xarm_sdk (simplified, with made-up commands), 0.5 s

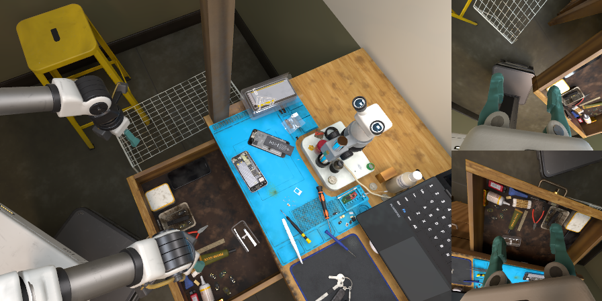R 283 -350 85, 0 0 -100, 0 100 0, 72. L 458 -43 69, 0 0 -100, 0 -100 0, 72. Camera 311 -432 799, 31 16 -94, 50 -87 1
right.set_servo_cartesian([282.8, -350.3, 85.3, 179.9, -0.1, -180.0])
right.set_gripper_position(850)
left.set_servo_cartesian([457.8, -42.8, 68.8, -179.9, 0.0, 0.0])
left.set_gripper_position(850)

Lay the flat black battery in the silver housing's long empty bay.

right.set_servo_cartesian([308.3, -350.6, 84.1, 182.5, -0.6, -169.2])
right.set_gripper_position(378)
left.set_servo_cartesian([457.9, -42.7, 67.9, -180.0, 0.0, 0.1])
